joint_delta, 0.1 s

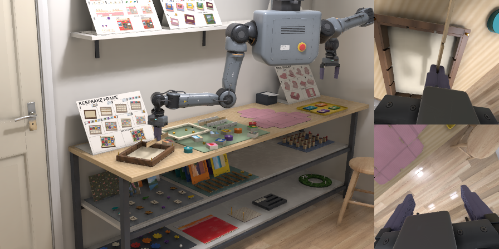R joints -36 106 15 102 -66 9 111, 389 -533 304, 0 0 -100, 0 -100 0, 94. L joints -1 4 86 92 -2 -95 -126, 63 664 92, -2 1 -100, -66 -75 0, 4. Torso joints 669. Base. Camera -2386 1229 908, 92 -27 -28, -28 -96 1

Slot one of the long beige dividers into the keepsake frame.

R500501500499499500499500 L499558536423492518487496
